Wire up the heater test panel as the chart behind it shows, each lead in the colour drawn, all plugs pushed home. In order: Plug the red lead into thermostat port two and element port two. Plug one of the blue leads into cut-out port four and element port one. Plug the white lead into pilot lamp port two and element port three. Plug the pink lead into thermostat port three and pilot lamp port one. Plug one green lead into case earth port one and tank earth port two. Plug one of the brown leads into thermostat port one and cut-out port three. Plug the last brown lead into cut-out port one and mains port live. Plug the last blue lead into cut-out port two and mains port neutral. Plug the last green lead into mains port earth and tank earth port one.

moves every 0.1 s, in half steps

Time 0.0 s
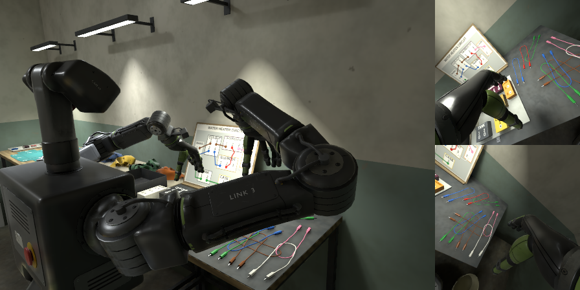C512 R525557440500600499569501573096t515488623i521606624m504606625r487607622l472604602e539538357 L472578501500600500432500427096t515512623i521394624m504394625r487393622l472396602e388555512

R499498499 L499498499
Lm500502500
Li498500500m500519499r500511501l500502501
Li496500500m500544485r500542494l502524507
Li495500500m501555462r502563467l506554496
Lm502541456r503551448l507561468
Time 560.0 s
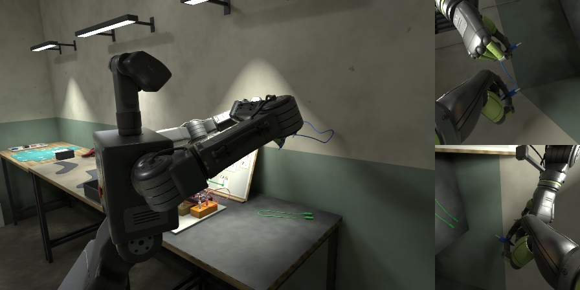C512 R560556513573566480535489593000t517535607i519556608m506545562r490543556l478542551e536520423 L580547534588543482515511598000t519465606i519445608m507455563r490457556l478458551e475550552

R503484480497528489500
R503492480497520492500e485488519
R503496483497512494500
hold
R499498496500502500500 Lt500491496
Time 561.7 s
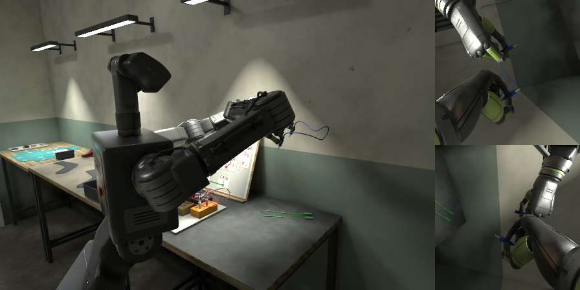C512 R558555512573562471545488588000t517535607i519556608m506545562r490543556l478542551e531518433 L577547537588544484512511599000t518465606i519445608m507455563r490457556l478458551e468550555

B486530549
B483536558
B481540566
R497498497 B479543571
B478544574
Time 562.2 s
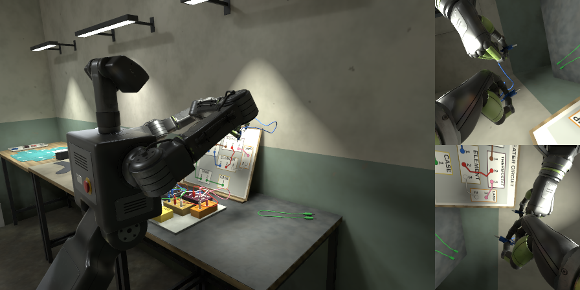C512 R518555554578561489523489597000t517535607i519556608m506545562r490543556l478542551e512517468 L530547583590544506488511599000t518465606i519445608m507455563r490457556l478458551e423550573

B478544574
B479542572
R501498496 B481539566
B483536559
B486530550
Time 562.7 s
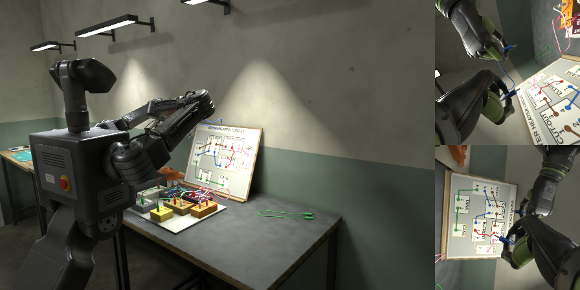C512 R468555584579561508499489599000t517535607i519556608m506545562r490543556l478542551e482518501 L473547615586543527465511593000t518465606i519445608m507455563r490457556l478458551e369550579

B489524539
B492516527
B496508514
hold
hold
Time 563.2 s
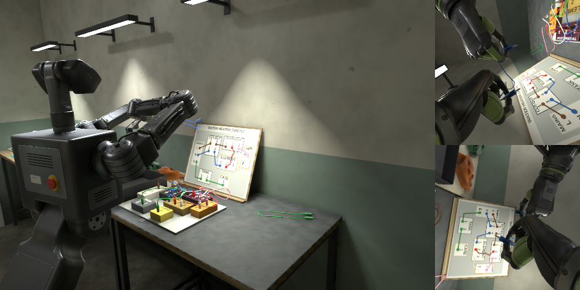C512 R445555593577561517488489599000t517535607i519556608m506545562r490543556l478542551e470518510 L446547624582543536455511589000t518465606i519445608m507455563r490457556l478458551e351550578

hold
hold
hold
hold
hold
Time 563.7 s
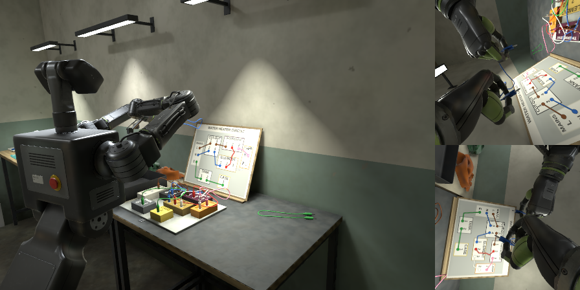C512 R445555593577561517488489599000t517535607i519556608m506545562r490543556l478542551e470518510 L446547624582543537455511589000t518465606i519445608m507455563r490457556l478458551e350550578

hold
R503498497 L501498496
Lt500491497
hold
hold
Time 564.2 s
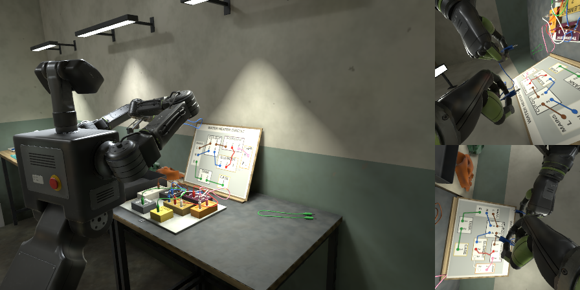C512 R445555593577561517488489599000t517535607i519556608m506545562r490543556l478542551e470518510 L446547624582543536455511589000t518465606i519444608m507455563r490457556l478458551e350550578

R499510496 L500510494
R499530493t501509495 L499528493
R496558493 L497554492
R496582493 L493580490
R491598492e497544520 L491596489
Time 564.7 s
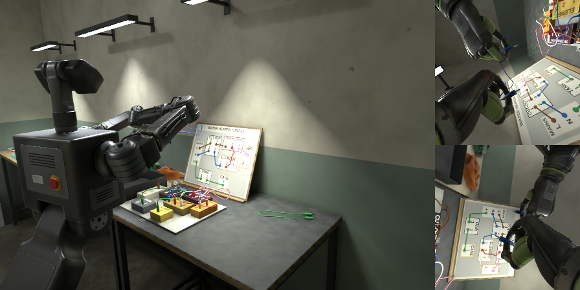C512 R444564592577561517488489599000t518535607i519556608m506545562r490543556l478542551e471524513 L446556623582544537455511589000t518465606i519444608m507455563r490457556l478458551e346559578

R490602490 L493600487e477558495
R491602489 L491596486e480554492
R493602487 L491598486e486554489
R493602490 L493594487e493550487
R493602490 L494590489e497546486
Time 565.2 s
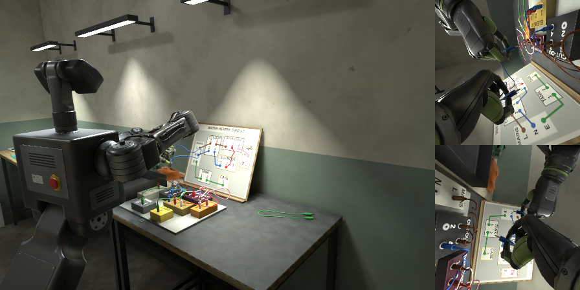C512 R442593590577561517488488599000t518535607i519556608m506545562r490543556l478542551e468538518 L443584621582543537455511588000t518465606i519444608m507455563r490457556l478458551e340574576

R494596492 L496574490e498538487
R496586493 L497550492
R497570494499500499500e496568504 L497526494e506510497
R500550494e500558500 L499508496e504502499
R503528494
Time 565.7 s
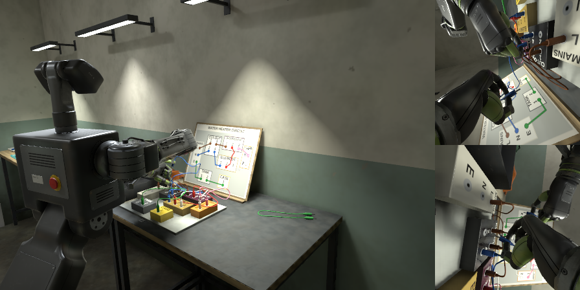C512 R440617589577561516488489599000t518535607i519556608m506545562r490543556l478542551e466555521 L442600620582543537455511589000t518465606i519444608m507455563r490457556l478458551e340580573

R503508497t501510495i502491495
hold
R500498497
hold
hold
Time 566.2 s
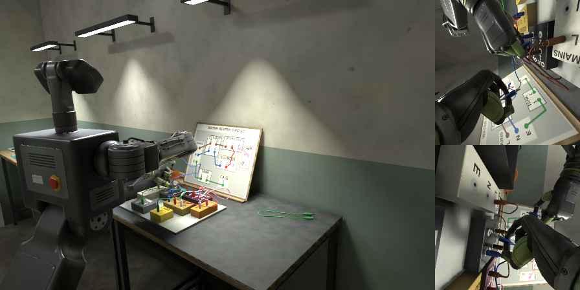C512 R440619589577561516488489599000t518535606i520556608m506545562r490543556l478542551e466556521 L442600620582544537455511588000t518465606i519444608m507455563r490457556l478458551e340580573

hold
hold
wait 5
R491502497
R483504495e493518501
R486502494e493522501
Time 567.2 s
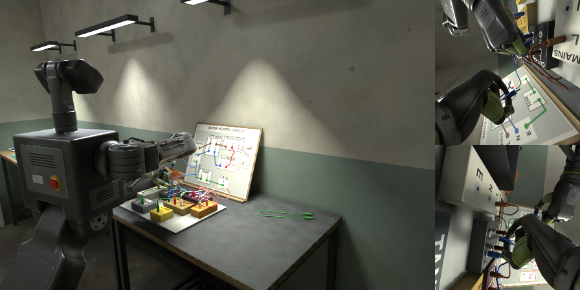C512 R438620588577561516488489599000t518535606i520556608m506545562r490543556l478542551e465558521 L442600619582544537455511589000t518465606i519444608m507455563r490457556l478458551e340580573

Re496508501
hold
hold
hold
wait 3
R500502497
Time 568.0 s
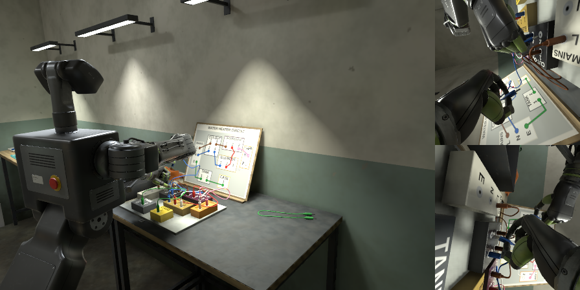C512 R438620588577561516488489599000t518535606i520556608m506545562r490543556l478542551e465558521 L442600619582544537455511588000t518465606i519444608m507455563r490457556l478458551e340580574

R499504496e504520496
R499504496e506524494
Re504518496
R501502499
R499504499
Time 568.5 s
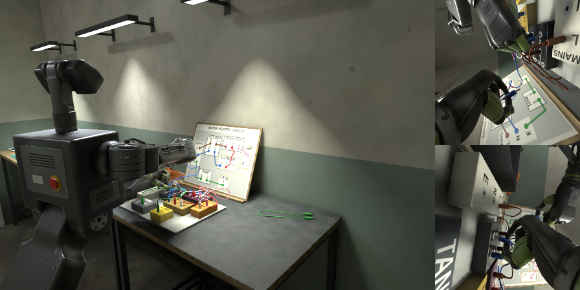C512 R437622588577561516488489599000t518535606i520556608m506545562r490543556l478542551e465563520 L442600619582544537455511588000t518465606i519444608m507455563r490457556l478458551e340580574

R497506497
R497506497
hold
hold
hold
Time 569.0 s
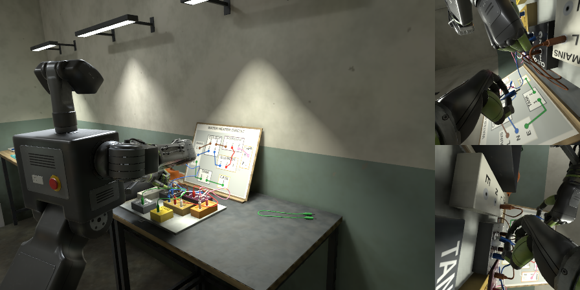C512 R437623588577561516488489599000t516535606i520556609m506545562r490543556l478542551e465563520 L442600619582544537455511588000t518465606i519444608m507455563r490457556l478458551e340580574

hold
hold
hold
hold
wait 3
Lt499491496
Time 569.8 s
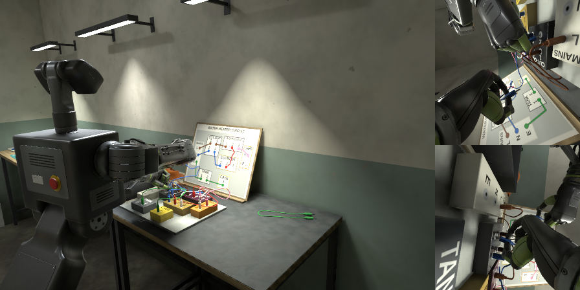C512 R437623588577561517488489599000t516535606i520556609m506545562r490543556l478542551e465563520 L442600619582544537455511588000t518465606i519444608m507455563r490457556l478458551e340580574

R496502496
R493500496e499510499
R490498496e496518499
R489500494e497520497
R487500496e492520500
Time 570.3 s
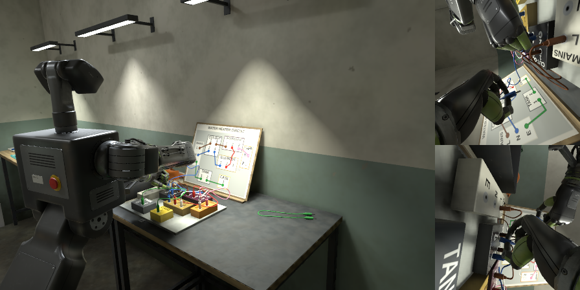C512 R436622588577561516488489599000t516535606i520556609m506545562r490543556l478542551e465566520 L442600619582544537455511588000t516465606i519444608m507455563r490457556l478458551e340580573

R487502496e492518500
R491502497e493520499
R494502497e499520496
R497504497e499518496
R499506496e499518496
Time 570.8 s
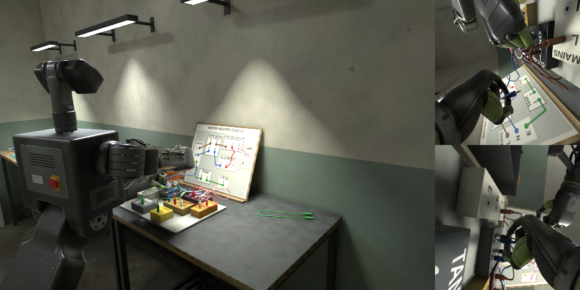C512 R433623588577561517488489599000t516535606i520557609m506545562r490543556l478542551e464570519 L442600619582544537455511588000t516465606i519444608m507455563r490457556l478458551e340580573

R500506494e500520494
R501506496t504510495i501489493e500520494
R501506499e499516496
Lt502491496
hold
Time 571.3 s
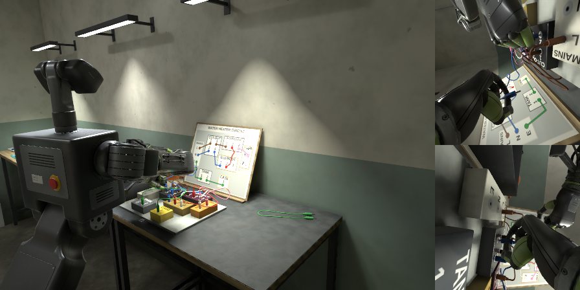C512 R433623588577561517488489599001t518535606i518556608m506545562r490543556l478542551e464574518 L442600619582544537455511588000t516465606i519444608m507455563r490457556l478458551e340580573

hold
hold
hold
hold
hold
hold
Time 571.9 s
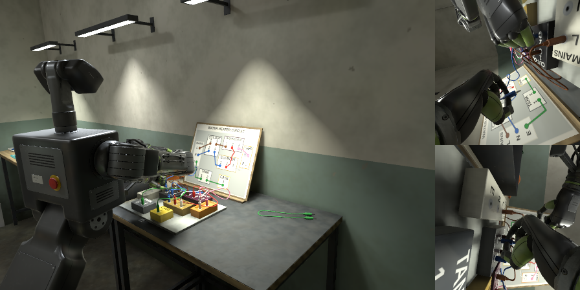C512 R433623588577561516488489599001t518535606i518556608m506545562r490543556l478542551e464574518 L442600619582544537455511588000t517465606i519444608m507455563r490457556l478458551e340580573

hold
R501504496t502512494i503488493m500500501
R503506494t502517490i503484489
R503506497
R503506497t502518490i504483489
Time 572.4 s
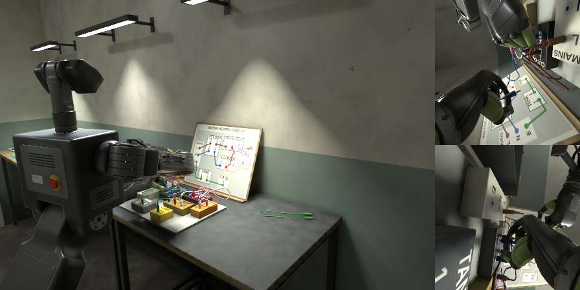C512 R434624588577561517488489599000t518535606i519556608m506545563r490543556l478542551e464574518 L442600619582544537455511589000t517465606i519444608m507455563r490457556l478458551e340580573

hold
hold
hold
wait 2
R501504496t503520488i504480486
R500506494t504526481i506475479
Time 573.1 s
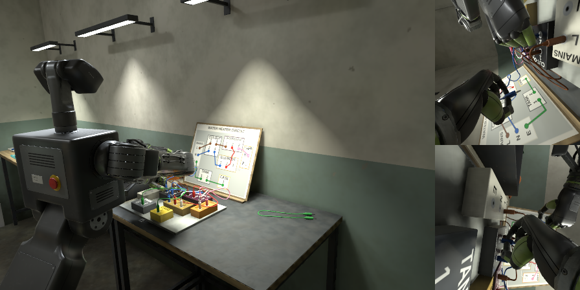C512 R433624588577561517488489599000t517535606i518556609m506545563r490543556l478542551e464574518 L442600619582544537455511588000t517465606i519444608m507455563r490457556l478458551e340580573

R499510493t505527481i507475478
R500514494t504527480i506474477
R500518494m500500499
R500522494
R501524496
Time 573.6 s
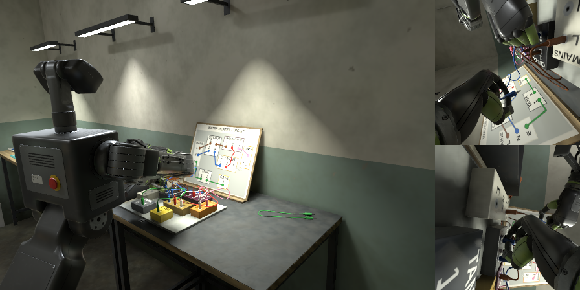C512 R433626587577561517488488599000t515537605i518558609m506545563r490543556l478542551e464576518 L442600619582544537455511588000t517465606i519444608m507455563r490457556l478458551e340580573

R501522496
R499516493
hold
hold
R499516496
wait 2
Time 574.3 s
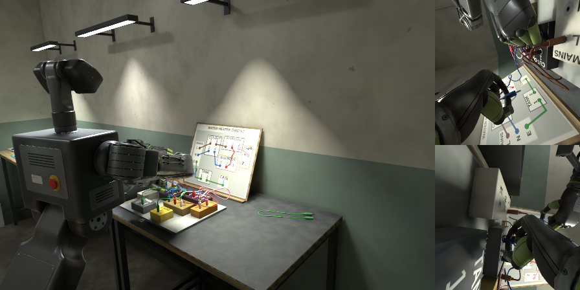C512 R433627587577561517488488599000t514537605i518558609m506545562r490543556l478542551e463576517 L442599619582543537455511589000t517465606i519444608m507455563r490457556l478458551e340580573

hold
R500508497t507523485i506475481 Lt503491496
R500502497t506520487i505477483
Rt505514492i504483488m500500503r500499502l500499501
Rt504502498i501497495m500499506r500499503l501498505
Rt503493501i499507498m500497509r500498508
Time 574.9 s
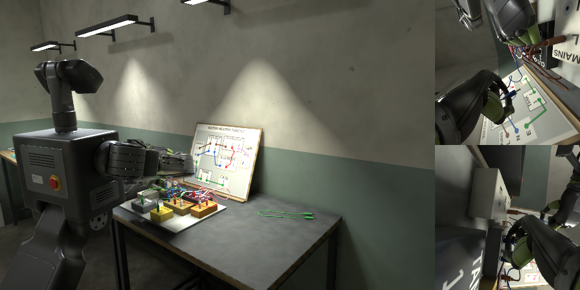C512 R433627588577561517488489599000t515537605i518558609m506544565r490542558l478541553e464576517 L442600620582544537455511588000t518465606i519444608m507455563r490457556l478458551e340580573

Rt503490502i499509499m500499505r500499505l501498507
Rt502489503i499509501l500499504
Rt500496500i499504500m500500502r500500503
Rm500501504r500499504l500500501
R503498497i500499500r500499504
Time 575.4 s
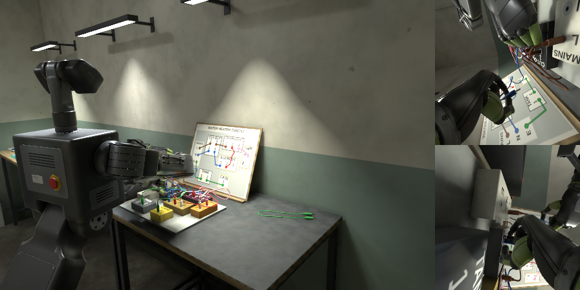C512 R433627587577561517488489599013t517527607i517567607m506543572r490541564l478539559e463576517 L442600619582543537455511588000t518465606i519444608m507455563r490457556l478458551e340580573

Rm500501502r500499504
Rm500500502r500500504
Rm500500502
R501496499r499500501 L497498497
R491486497e496502501 L482494499499494501500
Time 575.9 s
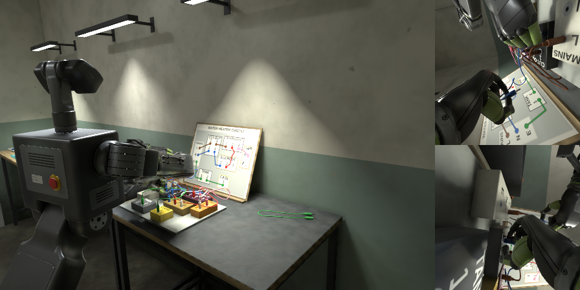C512 R433627587577561517488489599012t517528606i517566608m506543574r490540569l479539559e463576517 L442600619582544537455511588000t518465606i519444608m507455563r490457556l478458551e339580573

R483470495e494508500 L460490503497488503500
R480446492500492497500r500500499 L432486506497482506500
R484426490501482493500r501500498 L411482508496476507500
R501414493504476490500 L408484505493472507500
R518412493504470487500m500500499 L422490496492470509500
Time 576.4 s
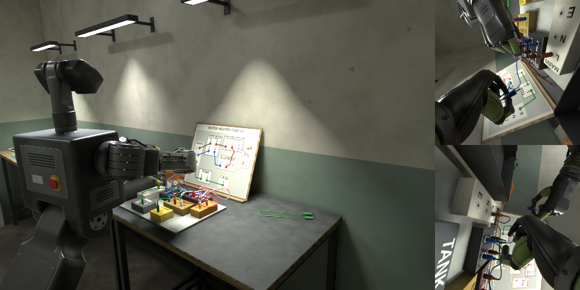C512 R430612586578557527476488596012t517528606i517566608m506543575r490540567l479539559e468571517 L422597622571549550438511578000t518465606i519444608m507455563r490457556l478458551e318579571

R532420493504466487500 L456500479493468510500e429470487
R540432491506468489500 L487510462492468509500e449466492
R541454493506474491500 L509516453492472506500
R538474493504478493500 L522520452493478504500
R538482493504482493500e549474461 L528520452493482504500
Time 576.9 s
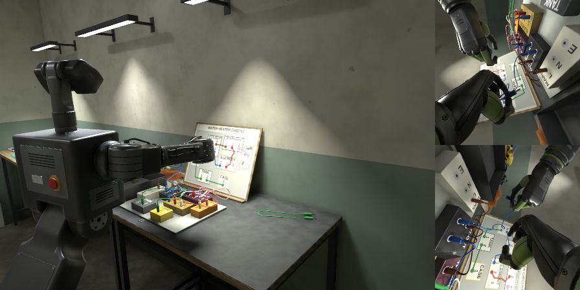C512 R439596586572548550449488585012t517528606i517566608m506543574r490540567l479539559e485559508 L418600614552558563419511557000t518465606i519444608m507455563r490457556l478458551e306571570

R538488493504484493500 L524532450493482504500
R535494493503486494500 L516548446494484503500
R524496493503490497500 L505554455497490500500
L493554470
R500498497500500500500 L487548482500498500500
